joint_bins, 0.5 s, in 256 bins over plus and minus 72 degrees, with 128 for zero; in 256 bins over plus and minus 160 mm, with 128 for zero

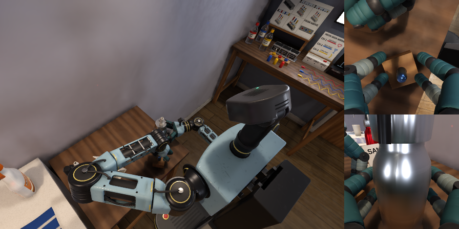R joints -15 -6 -6 111 -106 66 -170, 415 23 93, 37 93 -8, 93 -37 0, 66, tips 19 -41 131, 19 42 131, -19 42 131, -19 -41 131. L joints 91 50 -110 138 71 -64 115, 320 85 74, 9 -22 -97, -91 -40 1, 42, tips 18 29 131, 19 -29 131, -19 -29 131, -19 29 131. Torso joints 742. Base. Camera 1 401 951, 43 -46 -77, -63 -77 11

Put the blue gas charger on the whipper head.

128 128 128 128 128 128 128 118 128 128 128 128 128 128 128 128 128 128 128 128 127 128 127 127 126 129 128 97 128 128 128 128 128 128 128 128 128 128 128 128 128 128 128 128
